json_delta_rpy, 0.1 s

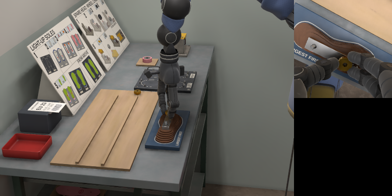R 579 -177 76, 0 0 -100, 7 -100 0, 15, tips 0 -19 176, 15 18 178, -15 20 177. Camera 870 1295 789, -13 -90 -41, -99 16 -3

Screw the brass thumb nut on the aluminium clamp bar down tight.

{"arm": {"position": {"x": 0.6, "y": 0.0, "z": 0.1}, "rotation": {"roll": 0.0, "pitch": 0.0, "yaw": -10.1}, "grip": 0.00}}
